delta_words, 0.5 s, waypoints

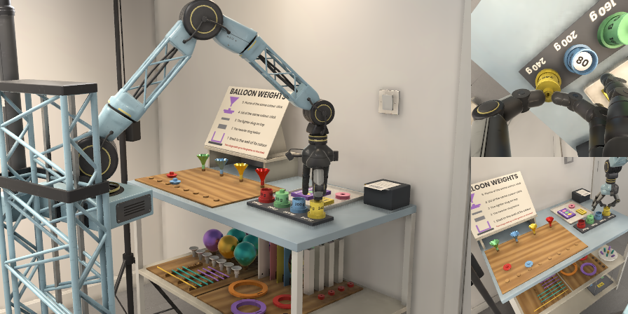R 258 505 1803, 0 100 0, 5 0 100, 9, tips 0 -19 159, 30 95 176, 0 13 161, -30 94 176. Camera 584, 0 20 98, 100 1 0

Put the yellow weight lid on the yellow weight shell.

R down 6 away 1 tipaway 0 close 9t500512493i500501499m500483490r500500500
